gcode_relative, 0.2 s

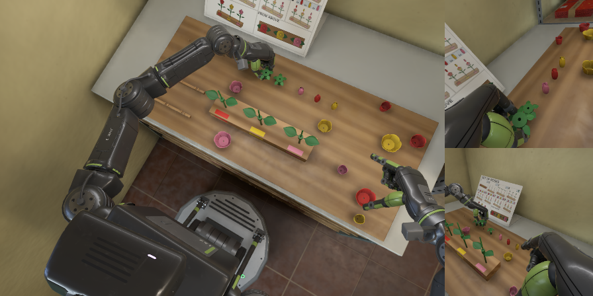R 419 -318 278, -9 53 -84, 95 30 8, 72, tips 15 -12 123, 16 105 124, 6 44 74, -10 40 66, -22 39 60. L 634 67 81, -19 -28 -94, -83 56 1, 3, tips 15 -32 125, 16 -56 126, 6 -44 68, -10 -41 61, -21 -40 55. Base. Camera 232 -142 1017, 12 22 -97, 49 -86 -14

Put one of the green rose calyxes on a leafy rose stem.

T1 G91 G1 X0.0 Y0.0 Z0.0 A0.0 B0.0 C0.0 S71.7
T2 G91 G1 X-18.8 Y-28.2 Z28.5 A0.3 B-0.1 C1.5 S0.0
